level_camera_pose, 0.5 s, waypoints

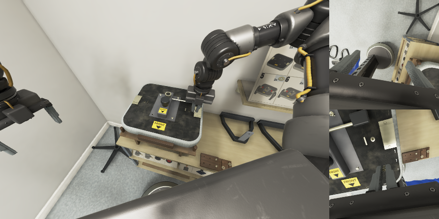R 151 416 351, 1 100 0, 96 0 -27, 10. L -388 300 159, -9 99 -14, 33 17 93, 110. Base. Head -15 50. Camera 753, 0 77 64, 100 0 0
R538604338501600500596500473010 L403575290491599486533517593110 B500500500 E500500

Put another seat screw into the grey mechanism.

R495603345500600500596500473000
